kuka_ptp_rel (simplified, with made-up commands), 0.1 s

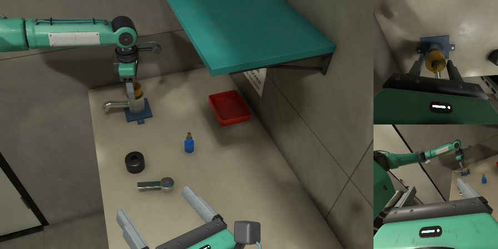R joints 13 33 -19 124 -71 62 -35, 427 -66 332, -5 100 -7, 94 2 -33, 110. L joints 53 56 -62 76 72 -82 165, 623 488 100, -1 0 -100, -53 -85 0, 60. Torso joints 797. Base. Camera 330 -306 773, 37 59 -72, 84 -55 -1

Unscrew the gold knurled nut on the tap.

L: PTP_REL {A1 -0.03, A2 0.04, A3 -0.03, A4 0.05, A5 0.01, A6 0.10, A7 -0.74}
